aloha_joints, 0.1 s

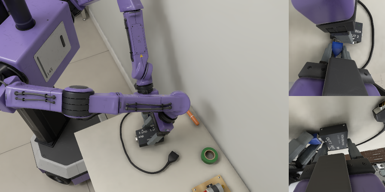R joints 100 -3 45 43 88 124 136, 549 -108 793, -41 -29 -87, 57 -82 0, 64. L joints 127 3 31 103 -39 3 -7, 532 -36 779, 36 -53 -77, -83 -56 0, 33. Torso joints 623. Camera 700 -567 1746, -20 54 -82, 94 33 -1
[2.213, 0.048, 0.534, 1.802, -0.673, 0.048, -0.131, 0.35, 1.754, -0.054, 0.793, 0.755, 1.541, 2.169, 2.371, 0.69, 0.623]

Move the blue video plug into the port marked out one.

[2.193, 0.033, 0.548, 1.763, -0.666, 0.031, -0.123, 0.00, 1.753, -0.057, 0.800, 0.765, 1.545, 2.165, 2.385, 0.58, 0.623]
